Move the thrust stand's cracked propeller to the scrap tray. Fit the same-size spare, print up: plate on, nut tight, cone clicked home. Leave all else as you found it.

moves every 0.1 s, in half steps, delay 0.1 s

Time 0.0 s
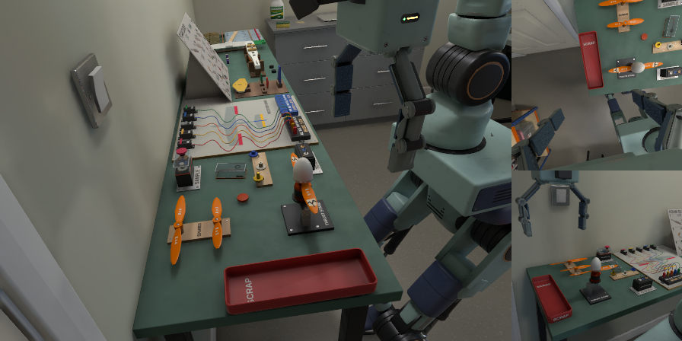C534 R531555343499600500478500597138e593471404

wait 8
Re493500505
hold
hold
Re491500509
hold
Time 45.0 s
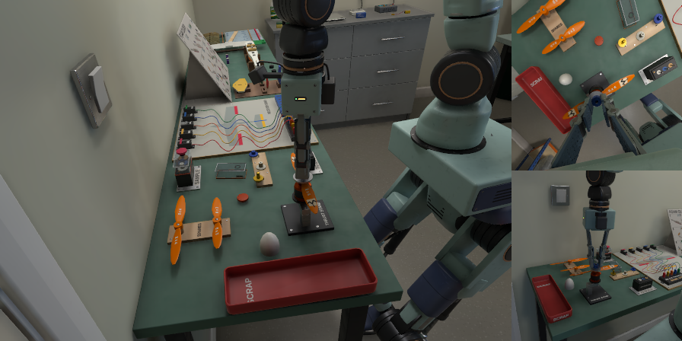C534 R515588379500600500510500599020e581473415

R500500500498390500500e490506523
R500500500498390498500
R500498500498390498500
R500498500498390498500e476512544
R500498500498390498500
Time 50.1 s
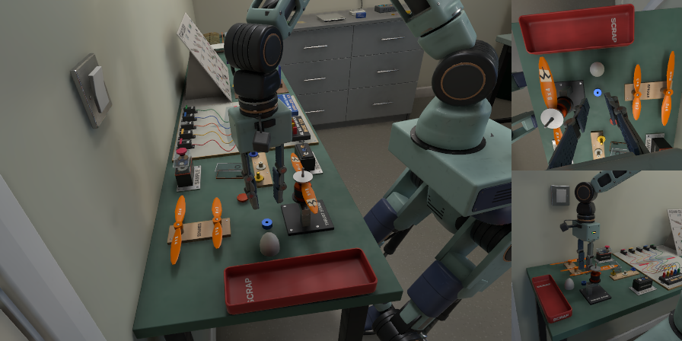C534 R497598376500600500402500479037e551488432

R514438501500538498500
R520438504500538498500
R530444505500538500500
R540452506500538500500
R547470508500538498500
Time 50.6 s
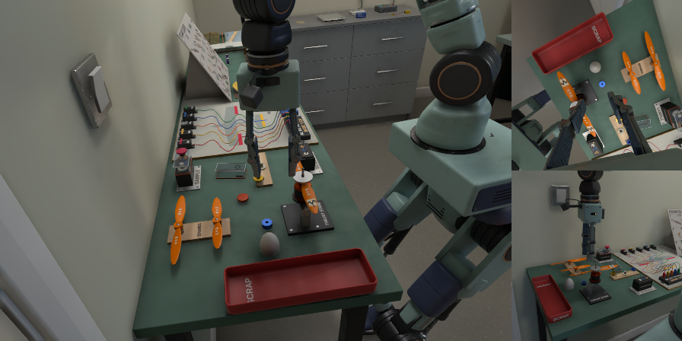C534 R504582377499600500401499515052e567479428

R551488511500536498500
R545500510500532500500
R535504507500526500500
R522504504500514498500
R512502501500506498500
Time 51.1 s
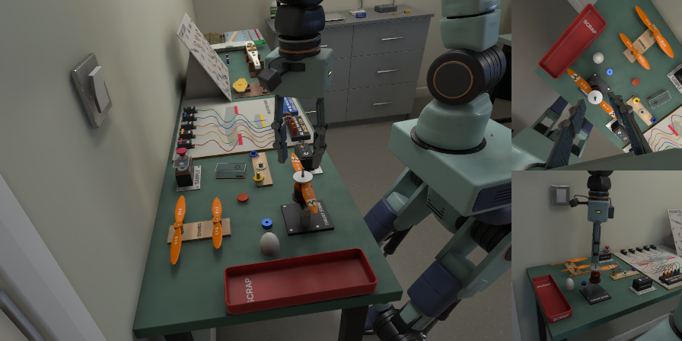C534 R514581379500600500409500540052e583473419

hold
R502500500
hold
hold
R500506502
R500514502
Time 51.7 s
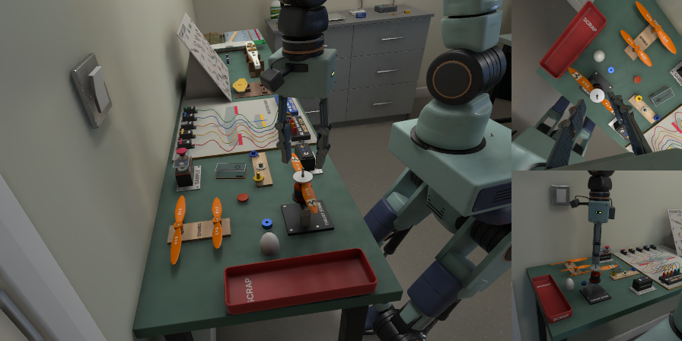C534 R515581379500600500409500541052e583473418

R500526502
R500532500
R500528500
R500522500
R500514500
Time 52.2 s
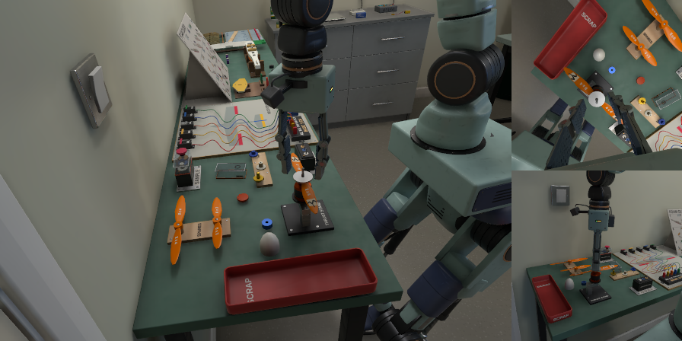C534 R515589379500600500409500541052e578474422

R500508500
hold
hold
R500500500500500500460
R500500500500500500460
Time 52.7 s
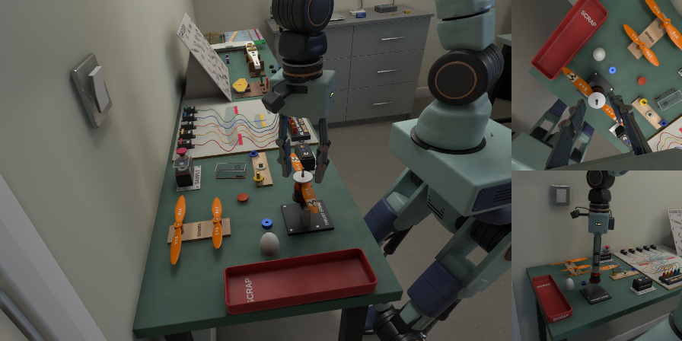C534 R515590379500600500409500541052e577475422

R500500500500500500460
R500500500500500500460
hold
hold
hold
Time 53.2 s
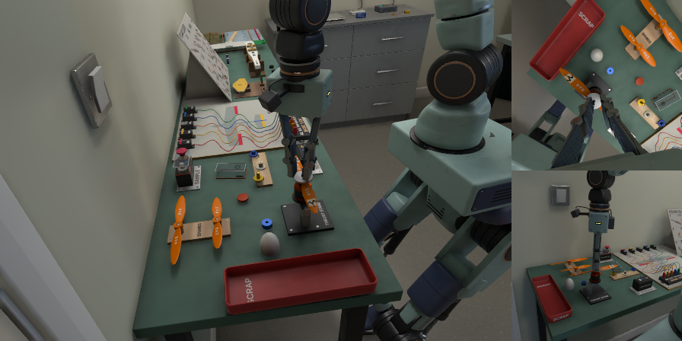C534 R515590379500600500409500541006e577474422

hold
hold
hold
R500500500500500500540
R500500500500500500540
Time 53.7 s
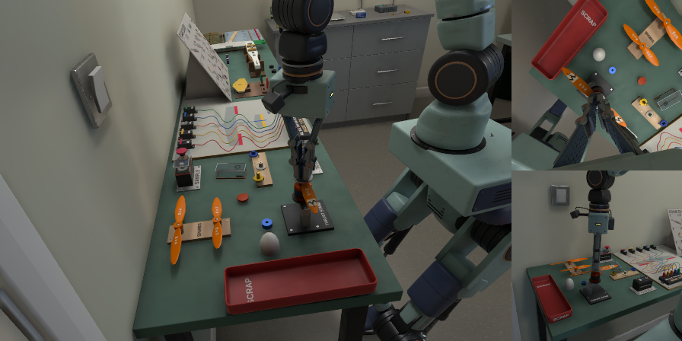C534 R515590379500600500409500541005e577475422

R500500500500500500540
R500502502500500500537
hold
R500502500
hold
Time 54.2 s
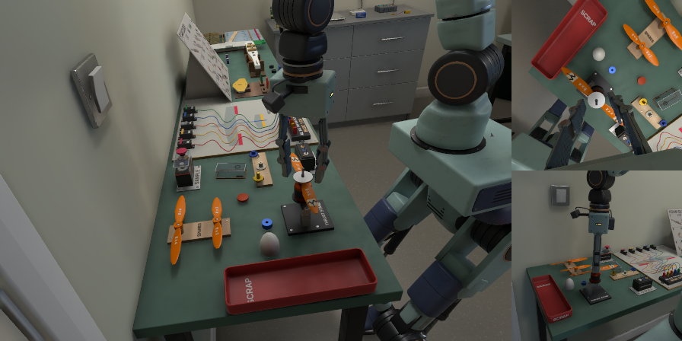C534 R515590379500600500409500541052e577474422

hold
R500502500
R500504500
R498506500500500500460
R498502498500500500460
R500500498500500500460
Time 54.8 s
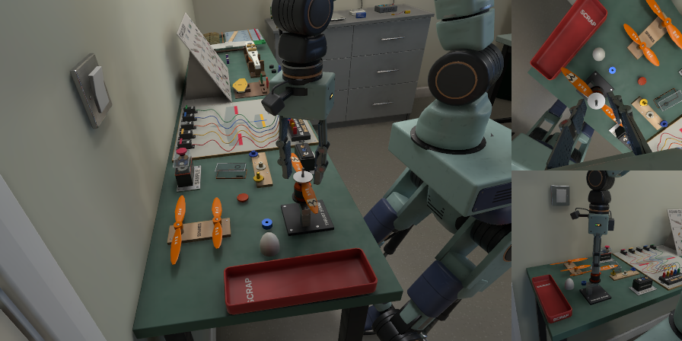C534 R515591379500600500409500541045e576475423

R502500500500500500460
hold
hold
hold
hold
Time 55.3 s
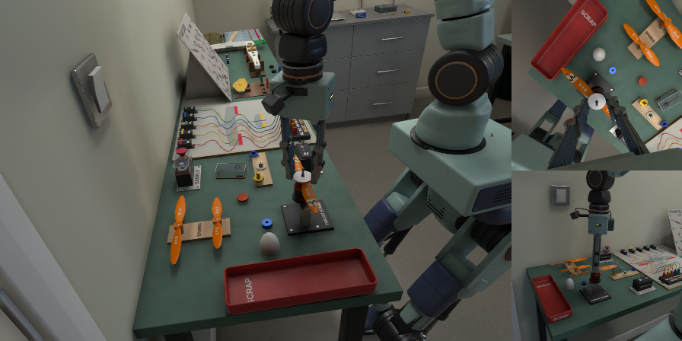C534 R515591379500600500409500541036e576475423

R500490500e502500504
R500478500e510498501
R500464500500498500500e523492490
R500454500500496500500e534490479
R505454507500494500500
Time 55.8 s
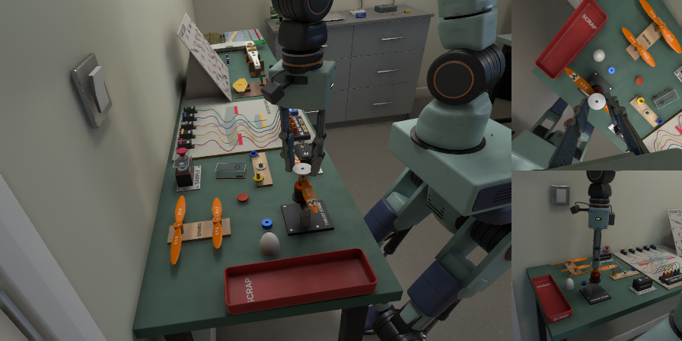C534 R515583379500600500408500540036e581473421

R511462515500492498500
R516480520500492498500e538494483
R518492524e522498520
R520496528500496500500e510504549
R520496526500494500500e504506561
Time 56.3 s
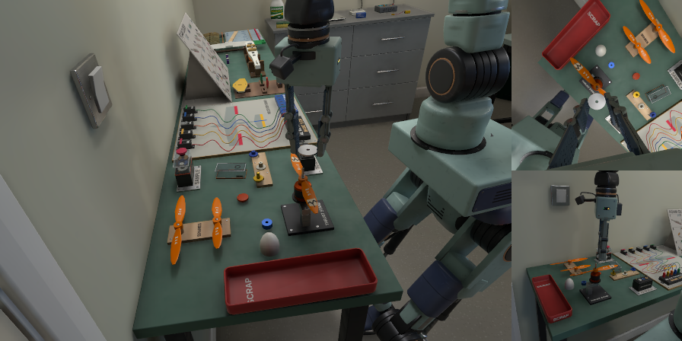C534 R518578384500600500406500535036e590472418

R518498524500494500500e505508557
R523508532500492500500
R536526549500488498500
R539550554500486498500
R532576545500486500500
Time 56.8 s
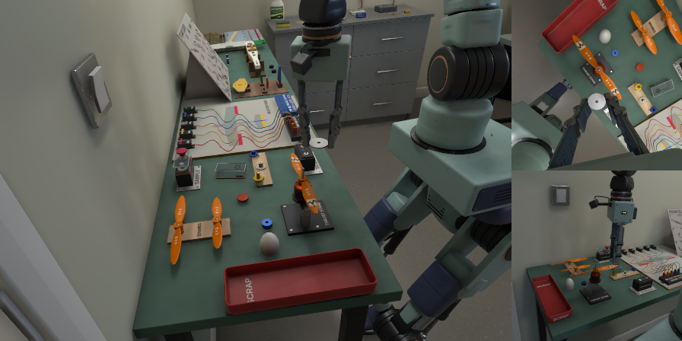C534 R526582394500600500404500527036e592475436

R523592532502488500500e489498487
R516596520502490500500e472490455
R509592513502492502500e453494462
R501582508e436508494
R502572504500498500500
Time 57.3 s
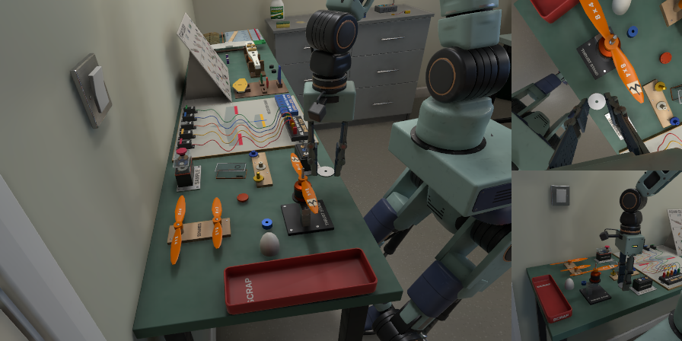C534 R531609401500600500401500517036e582476434

R502554500500498500500
R500536500
R500520500
R500510500500500500515
R500504500
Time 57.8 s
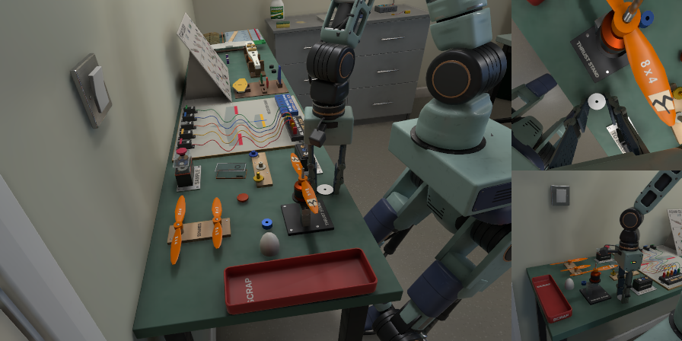C534 R531618401500600500401500516038e573478435

hold
hold
hold
hold
R500492500
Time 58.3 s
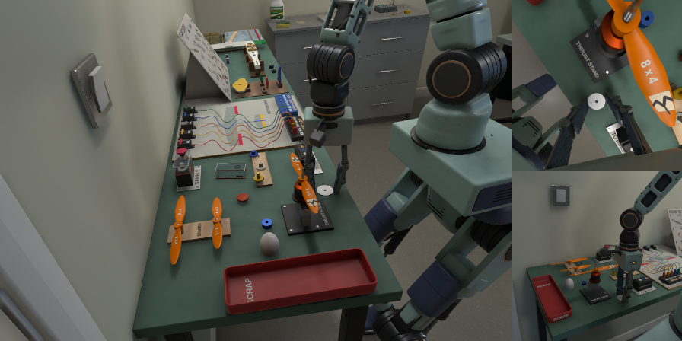C534 R531618401500600500401500516050e572479435

R500478500
R500456500500498500500
R498436498500496500479e565482492
R497420494500494500500e568486500
R493414489500492498500e558496521
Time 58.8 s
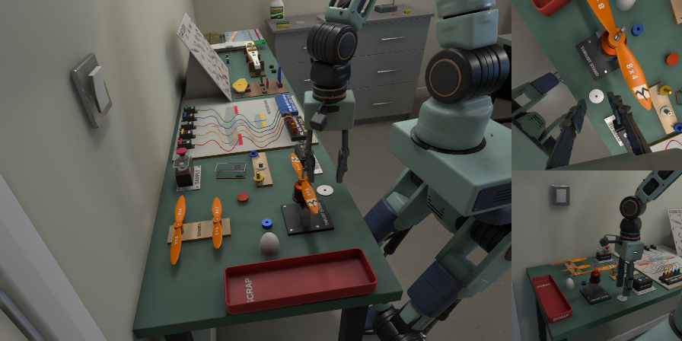C534 R531607401500600501401500514045e582476434

R486410481498488498500e537506538
R480408472498484500500e519508536
R472422459500482500500e495502508
R463442448500482498500e476496476
R457468440500482498500e465490447
